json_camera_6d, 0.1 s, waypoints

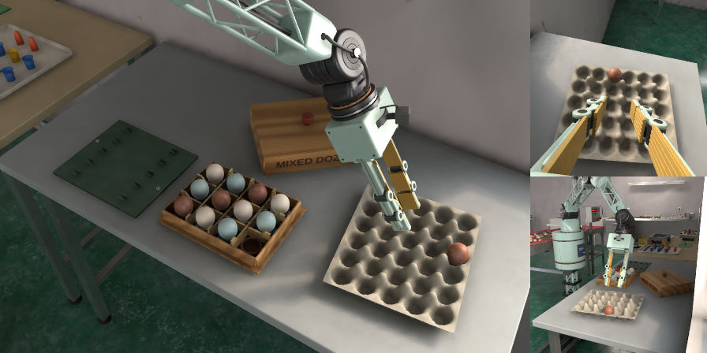R 269 64 999, 47 77 43, -47 63 -62, 50. Base. Camera 876, 1 -69 -72
{"arm": {"position": [0.269, 0.064, 0.999], "rotation": [0.749, -0.089, -0.656, -0.470, 0.627, -0.622], "gripper": 0.050}, "base": [0.000, 0.000, 0.000]}

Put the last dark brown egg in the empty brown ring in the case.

{"arm": {"position": [0.326, 0.079, 0.987], "rotation": [0.714, -0.072, -0.697, -0.519, 0.613, -0.596], "gripper": 0.050}, "base": [0.000, 0.000, 0.000]}
